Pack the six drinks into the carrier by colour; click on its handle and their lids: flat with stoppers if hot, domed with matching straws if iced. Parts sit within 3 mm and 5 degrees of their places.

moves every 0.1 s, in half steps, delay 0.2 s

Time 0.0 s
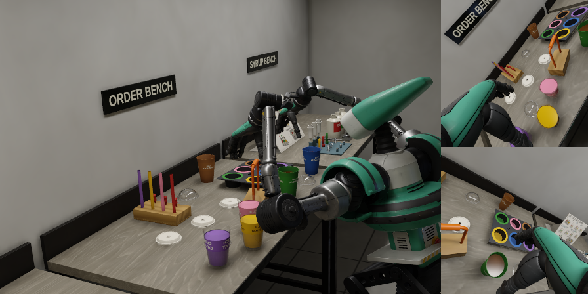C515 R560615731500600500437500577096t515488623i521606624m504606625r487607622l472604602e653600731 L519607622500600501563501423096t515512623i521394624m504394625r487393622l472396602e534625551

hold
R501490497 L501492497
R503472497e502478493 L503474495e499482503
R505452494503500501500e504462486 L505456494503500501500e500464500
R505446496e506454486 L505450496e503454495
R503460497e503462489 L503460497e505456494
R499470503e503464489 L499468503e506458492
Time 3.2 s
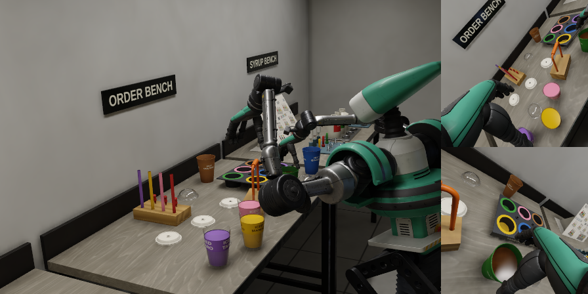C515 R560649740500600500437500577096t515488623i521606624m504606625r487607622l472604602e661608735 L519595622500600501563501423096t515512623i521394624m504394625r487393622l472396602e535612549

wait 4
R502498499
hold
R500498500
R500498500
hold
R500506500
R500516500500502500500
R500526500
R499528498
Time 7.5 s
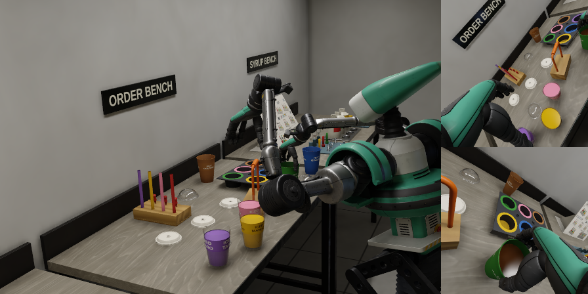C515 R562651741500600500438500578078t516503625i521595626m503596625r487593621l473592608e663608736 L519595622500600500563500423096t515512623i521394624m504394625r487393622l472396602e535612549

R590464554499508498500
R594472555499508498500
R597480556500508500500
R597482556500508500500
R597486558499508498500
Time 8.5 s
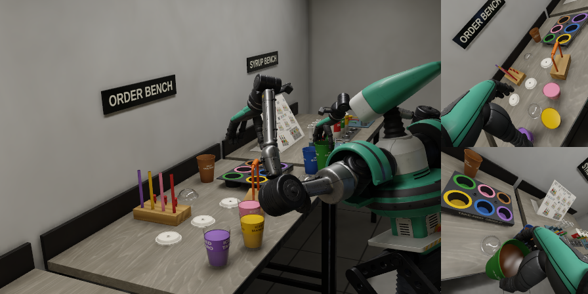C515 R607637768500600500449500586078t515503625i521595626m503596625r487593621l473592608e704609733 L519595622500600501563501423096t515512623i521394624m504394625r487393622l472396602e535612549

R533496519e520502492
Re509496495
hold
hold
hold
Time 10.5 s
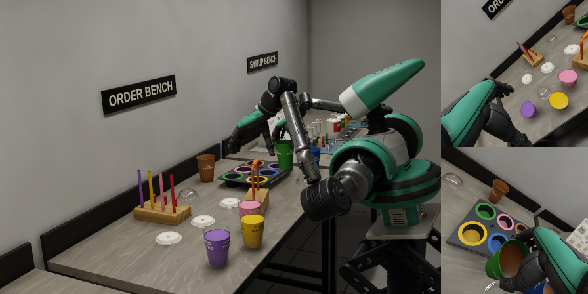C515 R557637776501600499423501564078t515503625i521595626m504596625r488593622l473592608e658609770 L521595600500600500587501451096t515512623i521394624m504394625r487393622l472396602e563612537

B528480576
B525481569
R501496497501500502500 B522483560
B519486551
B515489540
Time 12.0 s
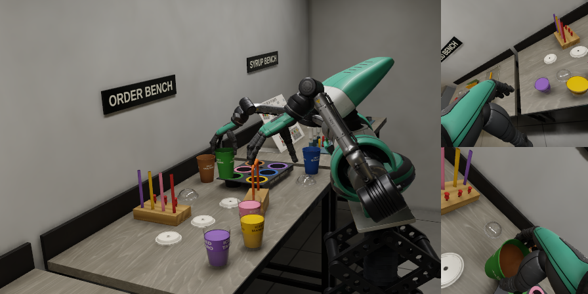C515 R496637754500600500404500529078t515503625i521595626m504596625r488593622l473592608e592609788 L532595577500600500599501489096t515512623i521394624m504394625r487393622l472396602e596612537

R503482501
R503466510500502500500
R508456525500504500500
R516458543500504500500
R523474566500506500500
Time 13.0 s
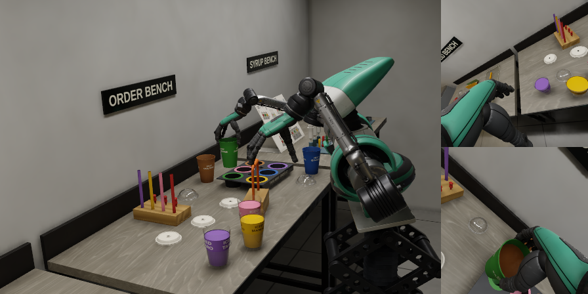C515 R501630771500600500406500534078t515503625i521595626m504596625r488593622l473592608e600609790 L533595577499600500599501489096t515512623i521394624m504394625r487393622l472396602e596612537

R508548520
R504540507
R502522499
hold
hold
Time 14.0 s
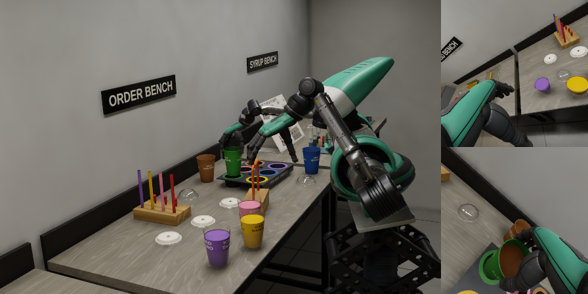C515 R504644781499600500407499538078t515503625i521595626m504596625r488593622l473592608e608613792 L533595577499600500599501489096t515512623i521394624m504394625r487393622l472396602e596612537

R498530501502500499500
R502532499
R502530499
R502528499
R500522500
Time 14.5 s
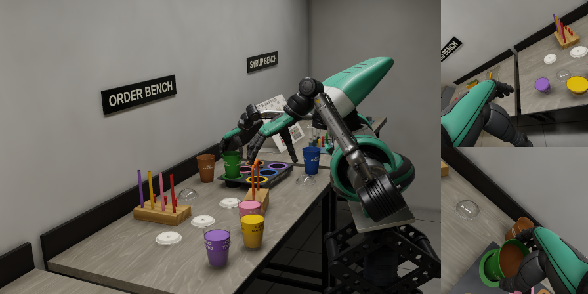C515 R502650782500600501407500538078t515503625i521595626m504596625r488593622l473592608e608614792 L532595577499600500599501489096t515512623i521394624m504394625r487393622l472396602e596612537

R500516500
R500512500
hold
hold
R502498499
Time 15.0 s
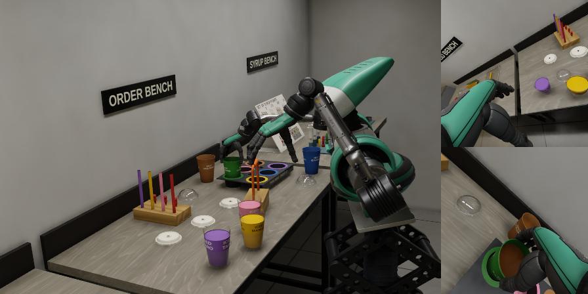C515 R502656782500600501407500538078t515503625i521595626m504596625r488593622l473592608e609615792 L532595577499600500599501489096t515512623i521394624m504394625r487393622l472396602e596612537

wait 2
R500500500t500515500i499493501m500494500r500497500
Rt499500500i500499500m500499500r500499500
Rt500499500i500501500m500501500r500501500l500501500
Rt500499500i500502500m500502500r500502500l500502499
Rt501500500i500502500m500503500r500503500l500503499
Rt500499500i500503500m500503500r500504500l500504499
Rt500490499i500505500m500508500r500509500l499510495
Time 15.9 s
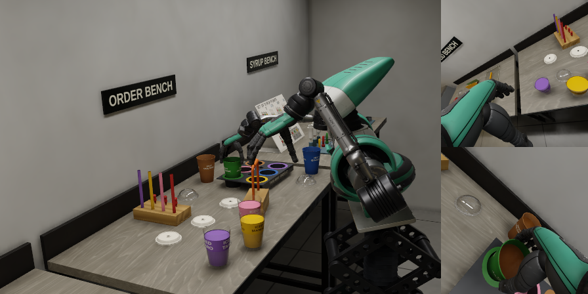C515 R502656782500600501407499538083t515499624i521597626m504597625r487594622l473592608e609615792 L533595577499600500599501489096t515512623i521394624m504394625r487393622l472396602e596612537

Rt500487498i500507498m500508500r500511500l500509496
Rt500491499r500508500
Rr500504500l499507496
Ri500503499
R502500499i500504498
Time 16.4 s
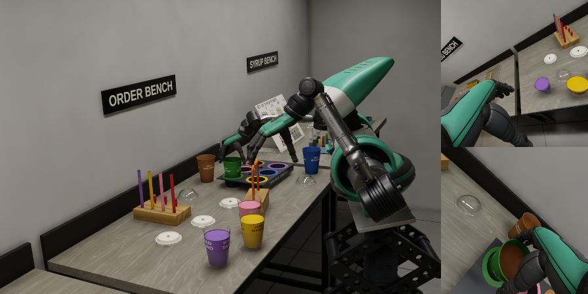C515 R502657782500600501407499538096t515487623i521603625m504606625r487606622l473601604e609615792 L533595577499600500599501489096t515512623i521394624m504394625r487393622l472396602e596612537

Ri500505498
Ri500503499
R500488500
R500466500
R491440505498504501500
R477426513500512500500
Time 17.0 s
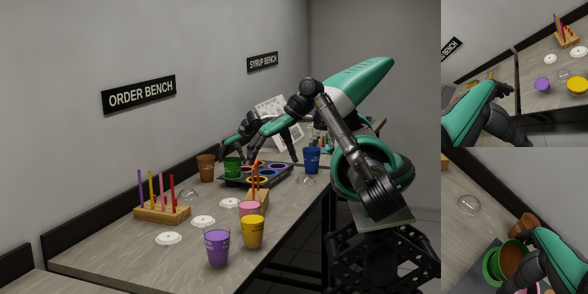C515 R503654782500600501407500538096t515488623i521606624m504606625r487607622l473601604e609615792 L533595577499600500599501489096t515512623i521394624m504394625r487393622l472396602e596612537

R454430529500518500500e443476491
R428444545500524500500
R408464560500528500500
R401484564500528500500
R406504561500526500500
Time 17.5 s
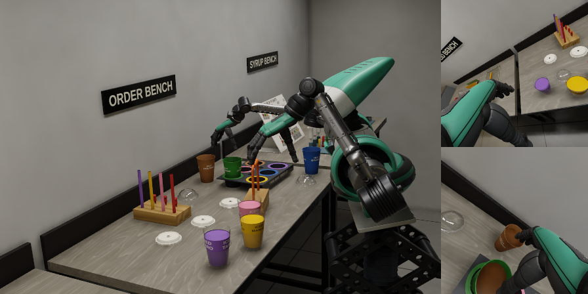C515 R489639791500600500415500552096t515488623i521606624m504606625r487607622l473601604e593610788 L533595577499600500599501489096t515512623i521394624m504394625r487393622l472396602e596612537

R418526553503524501500
R443546539503520501500
R469556522503512501500
R488546510
R499526503
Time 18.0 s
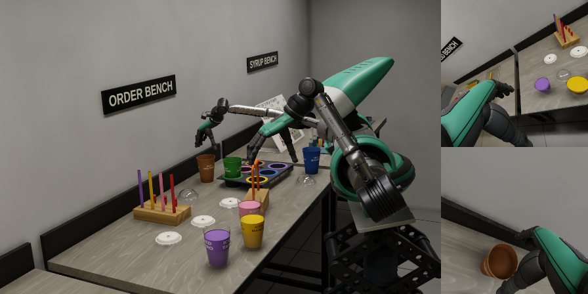C515 R472646802501600499425501567096t515488623i521606624m504606625r487607622l473601604e575610779 L532596577499600500599501489096t515512623i521394624m504394625r487393622l472396602e596612537

hold
hold
hold
hold
hold
R497510497
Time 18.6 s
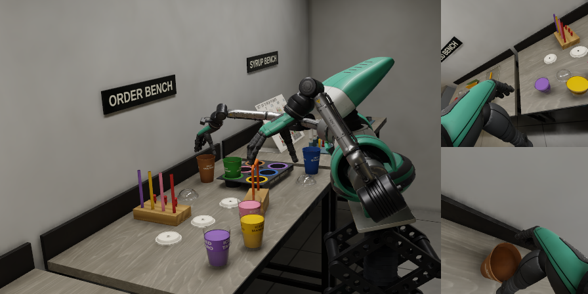C515 R471649802500600500426500567096t515488623i521606624m504606625r487607622l473601604e575611779 L533595577499600500599501489096t515512623i521394624m504394625r487393622l472396602e596612537

R496522495
R496532495
R497530499
R500528500
R502520499
R502512499
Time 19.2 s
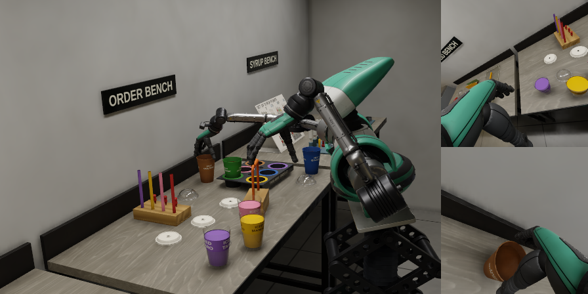C515 R471655801500600500426500567096t515488623i521606624m504606625r487607622l473601604e574613779 L533595577499600500599501489096t515512623i521394624m504394625r487393622l472396602e596612537

R500504500
hold
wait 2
Rt500504501i500495501m500495500r500495500l499495503
hold
Rt500504501i500495501m500495500l500495503
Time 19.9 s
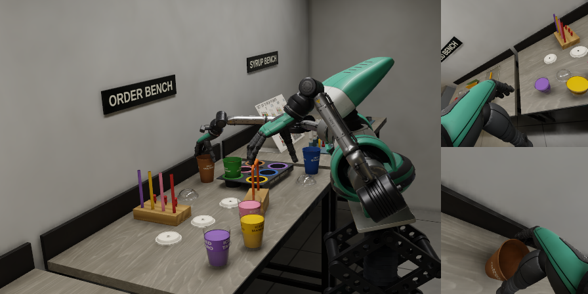C515 R471657801500600500426500567096t515488623i521606624m504606625r487607622l473601604e575614779 L533595577499600500599501489096t515512623i521394624m504394625r487393622l472396602e596612537

Rt500507500i500494500m500495500r500496500l500495502
Rt500506500i500494500m500495500r500496500
Rt500505500i500495500m500495500r500496500l500498501
Rt500505500i500501500m500495500r500496500l500495501
Rt500504500m500495500r500496500l500492501
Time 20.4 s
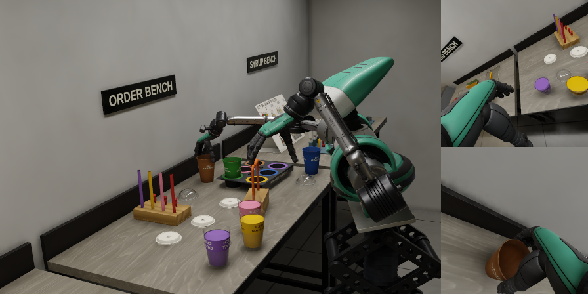C515 R471657801500600500426500567086t515497624i521597625m504599625r487600622l472593608e575614779 L533595577499600500599501489096t515512623i521394624m504394625r487393622l472396602e596612537

Rt500502500i500497500m500499500r500494500l500497501
Rt500512501i500490501m500496500r500494500l500504499
Rt500524500i499485501m500493500
Rt500532499i499484501m500490500r500496500
hold
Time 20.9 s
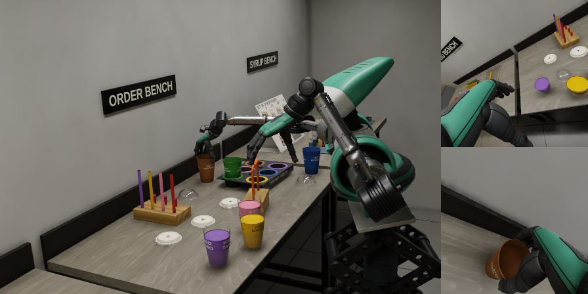C515 R471658801500600500426500567080t516500624i522595625m504596625r487592622l472590609e575614779 L533595577499600500599501489096t515512623i521394624m504394625r487393622l472396602e596612537

Rt500530497i499484500m501487499r501494500l500498501
hold
hold
Rt499529498
hold
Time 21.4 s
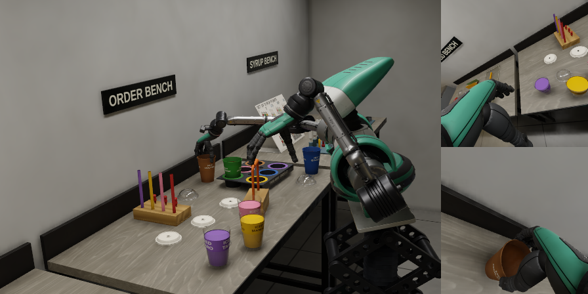C515 R471658801500600500426500567074t517504624i522591625m504595625r487592621l472590609e575614779 L532595577499600500599501489096t515512623i521394624m504394625r487393622l472396602e596612537

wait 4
R502478499
R506460500
R519444507501502502500t498529498m501488500r502494500
R536438516500504500500
R559440528500506500500
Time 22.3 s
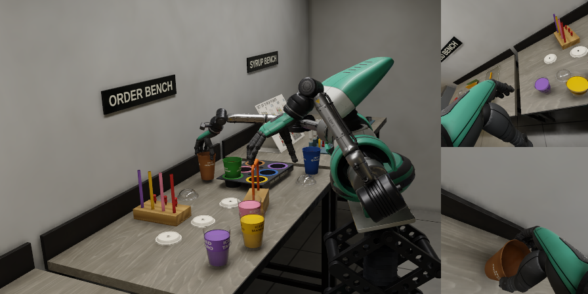C515 R471653801500600500426500567074t516504624i522591625m504595625r487592621l472589609e575613779 L532595577500600500599500489096t515512623i521394624m504394625r487393622l472396602e596612537

R578446535500508500500i499489500
R590458541500508500500
R595462542500508500500
R597468541499506498500
R599472543499508498500
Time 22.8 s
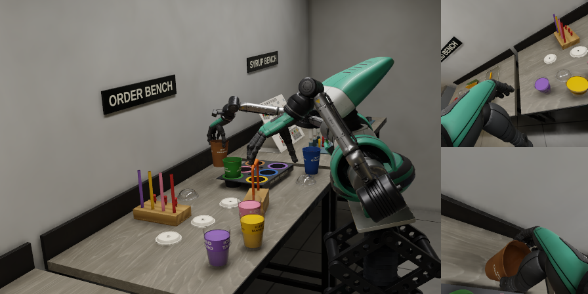C515 R488641810499600500430499571072t515504624i522589625m504594625r487593621l472589609e588610786 L532595577500600500599500489096t515512623i521394624m504394625r487393622l472396602e596612537

R600476545497508499500
R600480545499508498500
R598486545499506498500
R593494542500508500500
R583510537
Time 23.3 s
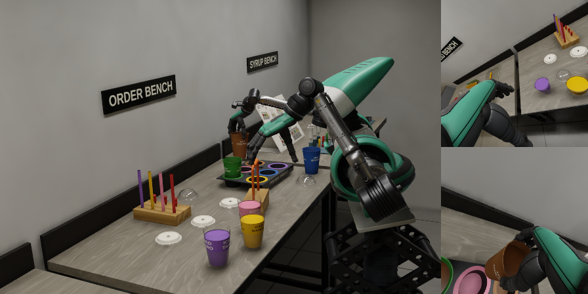C515 R513635821500600500435500576072t515504624i522589625m504594625r487593621l472589609e609612792 L533595577500600500599500489096t515512623i521394624m504394625r487393622l472396602e596612537

R565524528499506498500
R541534517
R517536507
R504522501
R500508500
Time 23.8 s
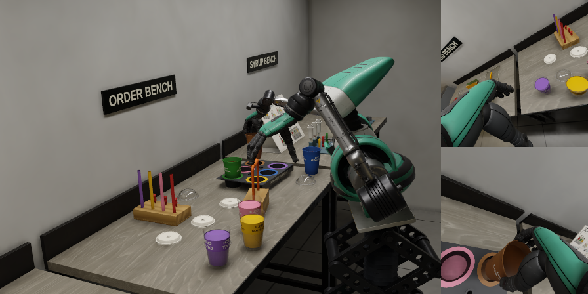C515 R529642828500600500438500579072t515504624i522589625m504594625r487593621l472589609e626615792 L533595577499600500599501489096t515512623i521394624m504394625r487393622l472396602e596612537

R500496500
hold
hold
R497498499504500499500
R495500497508500498500
R494506495507500496500
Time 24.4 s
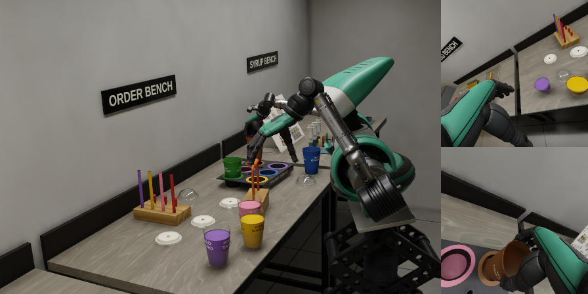C515 R529643828500600500438500579072t515504624i522589625m504594625r487593621l472589609e626615792 L533595577499600500599501489096t515512623i521394624m504394625r487393622l472396602e596612537

R495512497507500496500
R496524499
R497532499
R502536499
R502534499
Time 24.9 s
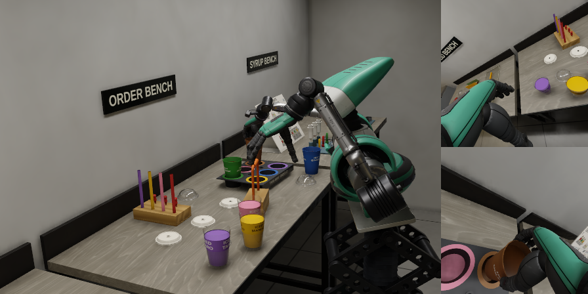C515 R528648828503600505438498579072t515504624i522589625m504594625r487593621l472589609e625615792 L533595577499600500599501489096t515512623i521394624m504394625r487393622l472396602e596612537

R502530499
R501524497
R499518498
R500514500
hold
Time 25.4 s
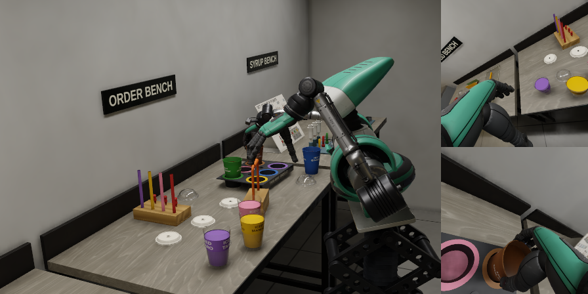C515 R528656828503600505438498579072t515504624i522589625m504594625r487593621l472589609e626615792 L533595577499600500599501489096t515512623i521394624m504394625r487393622l472396602e596612537

hold
R502498499
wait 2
R502500499t500514500i499494500m500494500r501496500
Rt500501500i500499500m500499500r500500501
Rt500499500i500501500m500501500r500501500l500501500
Rt499499500i500502500m500502500r500502500l500502499
R500500500t499499500i500502500m500502500r500502500l500503499
